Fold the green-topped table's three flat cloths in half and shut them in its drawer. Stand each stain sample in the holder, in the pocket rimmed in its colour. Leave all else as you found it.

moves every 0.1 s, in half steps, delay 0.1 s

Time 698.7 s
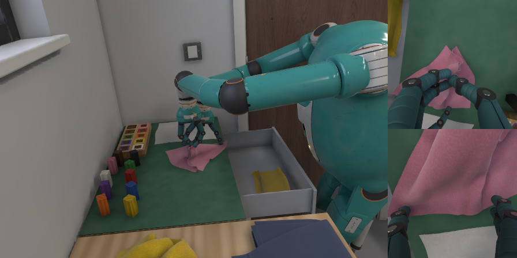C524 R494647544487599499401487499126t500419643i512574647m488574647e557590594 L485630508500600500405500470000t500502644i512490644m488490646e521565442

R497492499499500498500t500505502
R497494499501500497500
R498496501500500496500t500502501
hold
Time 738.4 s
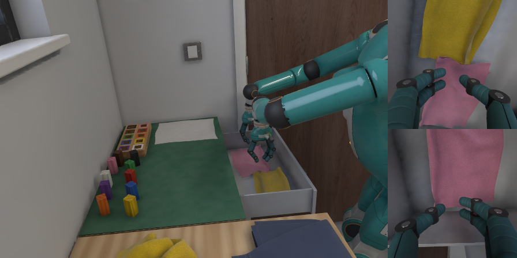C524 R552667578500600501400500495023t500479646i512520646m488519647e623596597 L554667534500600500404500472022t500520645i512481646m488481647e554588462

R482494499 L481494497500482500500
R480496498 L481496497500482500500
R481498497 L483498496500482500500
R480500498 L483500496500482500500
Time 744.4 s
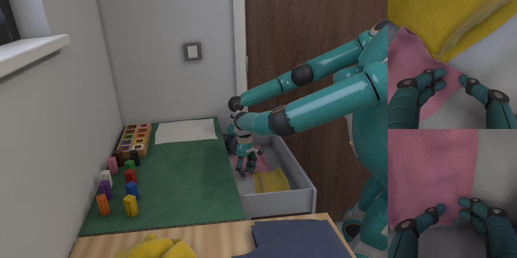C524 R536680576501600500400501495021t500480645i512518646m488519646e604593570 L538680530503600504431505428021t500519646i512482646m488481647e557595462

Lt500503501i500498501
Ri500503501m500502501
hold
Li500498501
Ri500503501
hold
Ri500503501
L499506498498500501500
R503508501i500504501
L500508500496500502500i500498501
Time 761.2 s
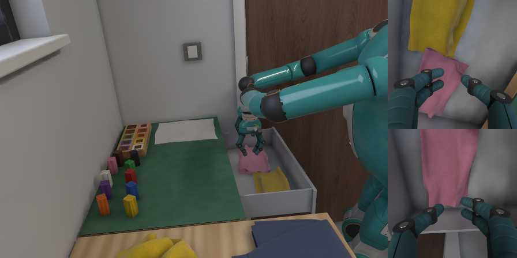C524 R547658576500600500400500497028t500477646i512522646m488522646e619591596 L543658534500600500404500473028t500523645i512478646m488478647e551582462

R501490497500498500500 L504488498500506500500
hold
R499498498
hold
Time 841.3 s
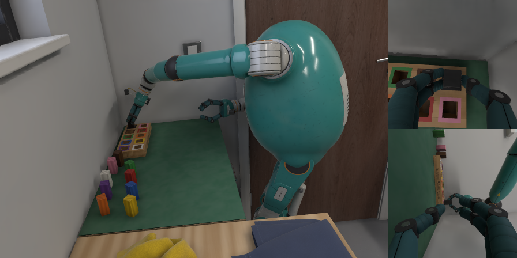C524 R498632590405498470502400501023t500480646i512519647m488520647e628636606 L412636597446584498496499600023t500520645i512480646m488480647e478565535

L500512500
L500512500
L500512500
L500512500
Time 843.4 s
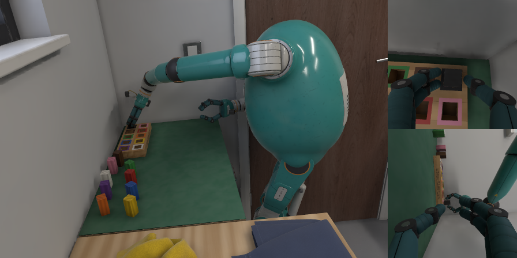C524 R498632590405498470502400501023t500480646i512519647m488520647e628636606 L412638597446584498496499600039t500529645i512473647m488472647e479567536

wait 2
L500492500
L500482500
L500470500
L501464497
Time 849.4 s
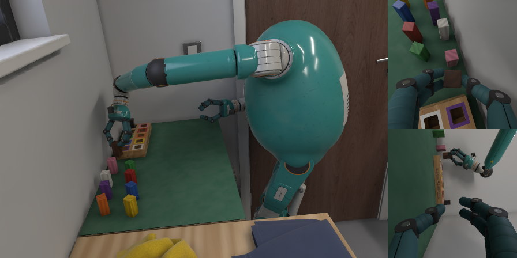C524 R498631590405498470502400501023t500480646i512519647m488520647e628636606 L412629523484584448404500529023t500521645i512480646m488480646e467558499

L503492553500532500500
L503498558500534500500
L502500560500534500500
L502500560500534500500
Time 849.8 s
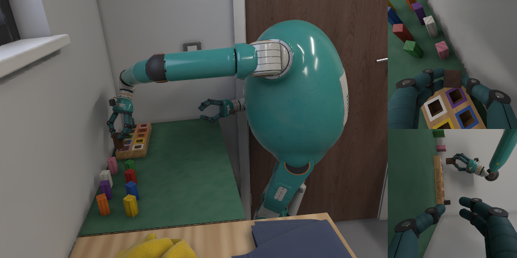C524 R498632590405498470502400501023t500480646i512519647m488520647e628636606 L412626533474584453413500549023t500521645i512480646m488480646e467556501

L503500558500536500500
L503500558500536500500
L503498558500534500500
L501498558500534500500
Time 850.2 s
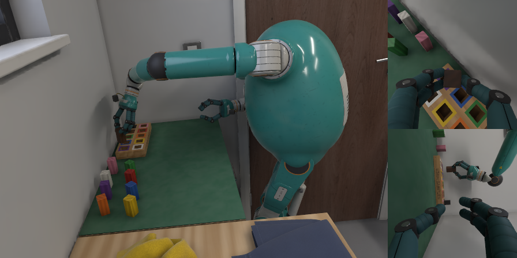C524 R498631590405498470502400501023t500480646i512519647m488520647e628636606 L412626546462584461428500570023t500521645i512480646m488480646e468555506

L501500558500534500500
L501500558501536502500
L502500556503536501500
L502500556502534499500
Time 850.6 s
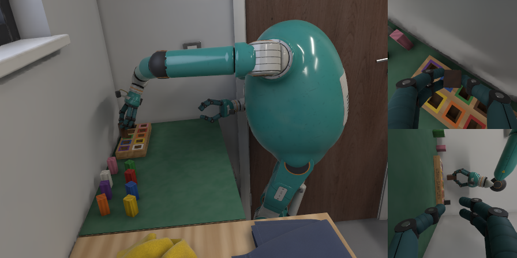C524 R498632590405498470502400501023t500480646i512519647m488520647e628636606 L412626559453584472449500586023t500521645i512480646m488480646e468555510

L500500556500534500500
L501498558500534500500
L500498556500534500500
L500500552500532500500
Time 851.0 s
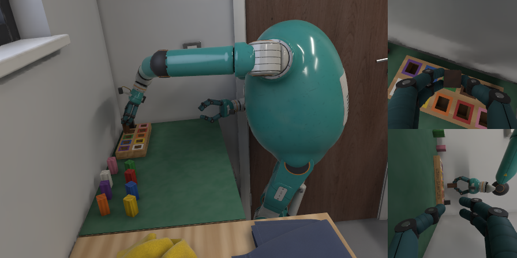C524 R498632590405498470502400501023t500480646i512519647m488520647e628636606 L412626572448584485472500596023t500521645i512480646m488480646e469555514

L502504545500528500500
L500508537501522502500
L499516524501514502500
L501522513500508500500
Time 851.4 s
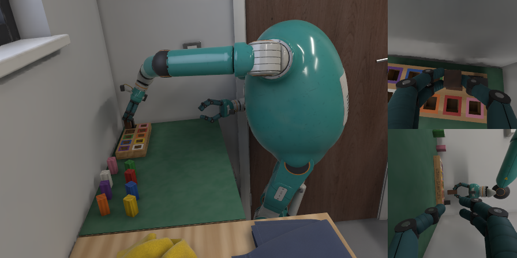C524 R498631590405498470502400501023t500480646i512519647m488520647e628636606 L412627582446584496492500600023t500521645i512480646m488480646e470556517

L500520504
L500516500
L500510500
hold
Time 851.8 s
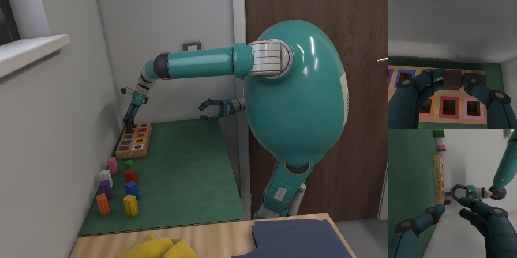C524 R498632590405498470502400501023t500480646i512519647m488520647e628636606 L412631583446584498496500600023t500521645i512480646m488480646e471559519

hold
hold
L501500497
L501504497500502500500
L501506497
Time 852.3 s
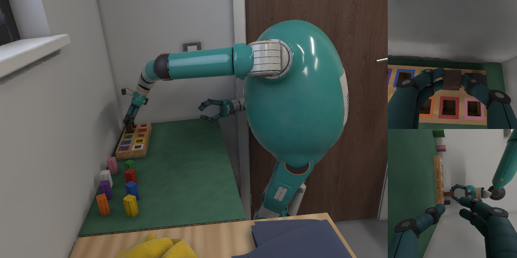C524 R498631590405498470502400501023t500480646i512519647m488520647e628636606 L412631583446584498496500600023t500521645i512480646m488480646e470559519

L501508497
L499508498
L500510500
L500512500
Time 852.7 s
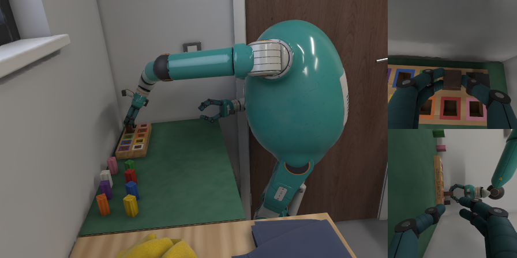C524 R498632590405498470502400501023t500480646i512519647m488520647e628636606 L412633583446584498497500600023t500521645i512480646m488480646e470560518

L500512500
L500512500
L500510500
L500510500
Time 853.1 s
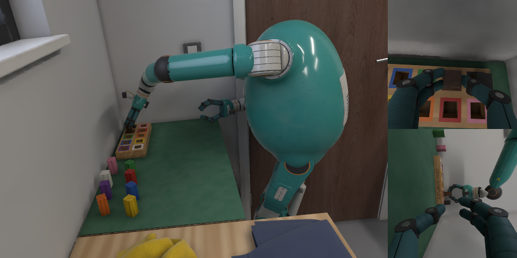C524 R498632590405498470502400501023t500480646i512519647m488520647e628636606 L412635583446584498497500600023t500521645i512480646m488480646e471561519

L500510500501500502500
L500512500
L500512500
L500510500
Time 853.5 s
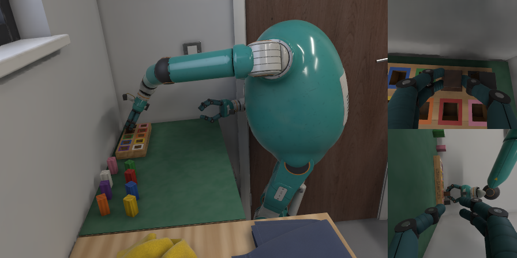C524 R498632590405498470502400501023t500480646i512519647m488520647e628636606 L412638583445584499497500600023t500521645i512480646m488480646e471563519

L500514500
L500500500
hold
hold
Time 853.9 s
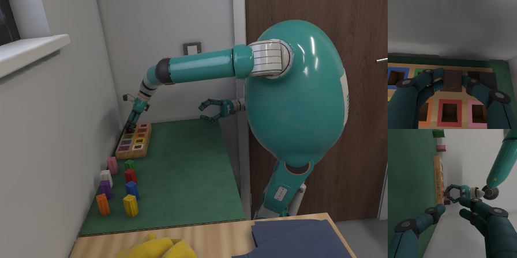C524 R498632590405498470502400501023t500480646i512519647m488520647e628636606 L412638583445584499497500600023t500521645i512480646m488481646e471563519

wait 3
Lt500491497i500507498m500508498
Lt500497499i500502499m500503499
Lt500501500i500499500m500499500
Lt500502500i500498500m500498500
Lt500503500i500497500m500497500
Lt500504500i500496500m500496500
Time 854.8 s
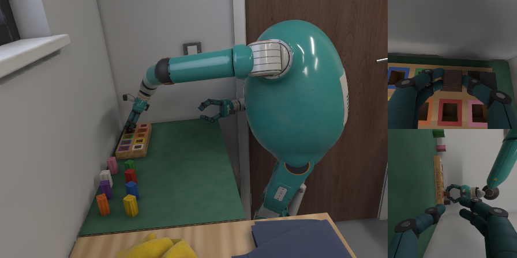C524 R498631590405498470502400501023t500480646i512519647m488520647e628636606 L412638583445584499497500600027t500522645i512479646m488479647e471563519

Lt500504500i500495500m500495500
Lt500503500
Lt500502500
hold
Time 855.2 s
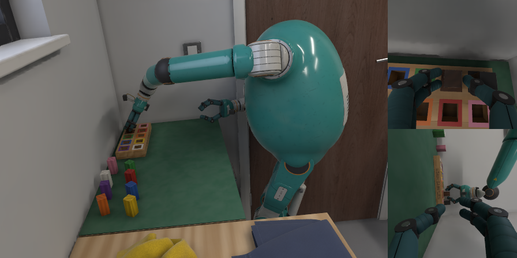C524 R498631590405498470502400501023t500480646i512519647m488520647e628636606 L412638583445584499497500600035t500527645i512474647m488474647e471563519

hold
hold
L502492499
L502482499
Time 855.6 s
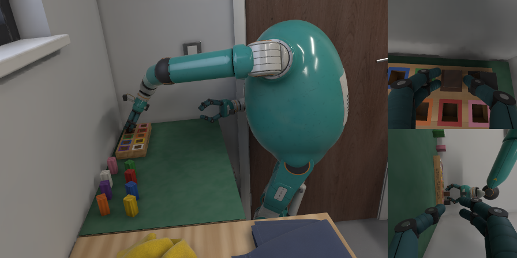C524 R498631590405498470502400501023t500480646i512519647m488520647e628636606 L412638583445584499497500600037t500527645i512473647m488473647e471563519

L500468500
L498462496
L500460485
R500500500 L499468468
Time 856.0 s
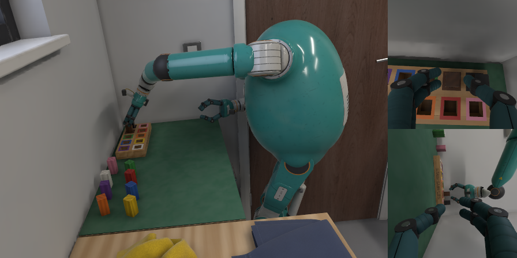C524 R498631590405498470502400501023t500480646i512519647m488520647e628636606 L412631582445584499497500600037t500528645i512473647m488473647e470559517

L497480441
L495494417
L496500404499502498500
L496500404
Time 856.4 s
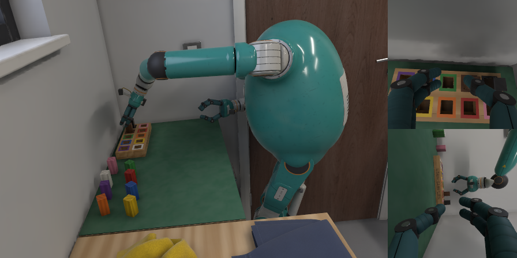C524 R498631590405498470502400501023t500480646i512519647m488520647e628636606 L412627568445584499497500600037t500528645i512473647m488473647e468555505

L496500404
L496502404
L497502406
L497502406500502500500
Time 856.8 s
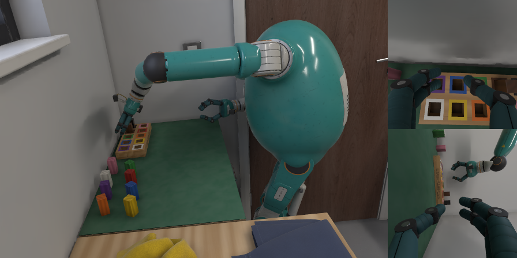C524 R498631590405498470502400501023t500480646i512519647m488520647e628636606 L411627550445584499498500600037t500528645i512473647m488473647e468552485

L496500404
L496500404499502498500e523480427
L496500404
L496500408
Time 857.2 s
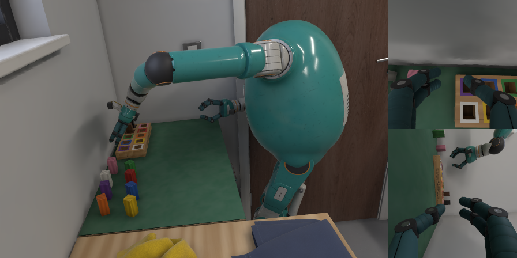C524 R498631590405498470502400501023t500480646i512519647m488520647e628636606 L411627527446584500499500600037t500528645i512473647m488473647e472549468

L497508412
L498514425500502500500
L499530451
L497546477
